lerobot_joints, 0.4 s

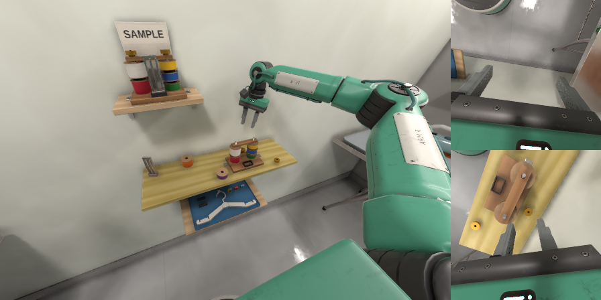R joints 111 51 -104 82 -71 88 -98, 662 -347 185, 3 15 -99, 78 61 12, 38. L joints 1 87 23 130 103 -110 41, 365 437 175, 0 0 -100, 0 100 0, 110. Torso joints 587. Base. Head -21 38. Camera 135 -31 511, 73 -29 -62, -36 -93 0
{"right_j1.pos": 111.4, "right_j2.pos": 50.6, "right_j3.pos": -104.3, "right_j4.pos": 82.0, "right_j5.pos": -70.6, "right_j6.pos": 88.1, "right_j7.pos": -98.3, "right_grip.pos": 34, "left_j1.pos": 0.7, "left_j2.pos": 86.9, "left_j3.pos": 22.8, "left_j4.pos": 129.5, "left_j5.pos": 103.0, "left_j6.pos": -110.0, "left_j7.pos": 41.2, "left_grip.pos": 100, "t1.pos": 587.3, "forward.pos": 0.0, "left.pos": 0.0, "turn_left.pos": 0.0, "pan.pos": -21.3, "tilt.pos": 38.2}

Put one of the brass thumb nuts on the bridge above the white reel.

{"right_j1.pos": 108.6, "right_j2.pos": 49.0, "right_j3.pos": -106.5, "right_j4.pos": 81.0, "right_j5.pos": -74.6, "right_j6.pos": 84.1, "right_j7.pos": -114.7, "right_grip.pos": 34, "left_j1.pos": 0.8, "left_j2.pos": 86.9, "left_j3.pos": 22.8, "left_j4.pos": 129.5, "left_j5.pos": 103.0, "left_j6.pos": -110.0, "left_j7.pos": 41.2, "left_grip.pos": 100, "t1.pos": 587.3, "forward.pos": 0.0, "left.pos": 0.1, "turn_left.pos": 0.0, "pan.pos": -21.2, "tilt.pos": 38.2}
